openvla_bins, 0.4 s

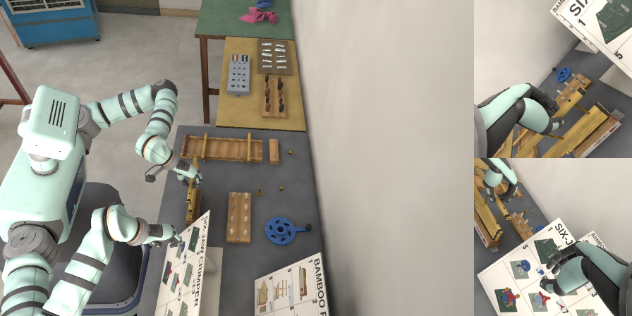R -195 231 859, -5 62 78, 97 -14 17, 19, tips 12 24 104, 18 55 105, 3 56 105. L -153 89 1047, -1 61 79, -100 -4 2, 8, tips 13 -30 104, 18 -50 105, 3 -50 105. Base. Camera 1063, 5 -62 -78

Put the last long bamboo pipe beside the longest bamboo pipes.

128 128 128 128 128 128 61 128 128 128 128 128 128 128 128 128 128 130 131 128 128 128 0 128 128 128 128 128 128 128 128 128 128 128 128
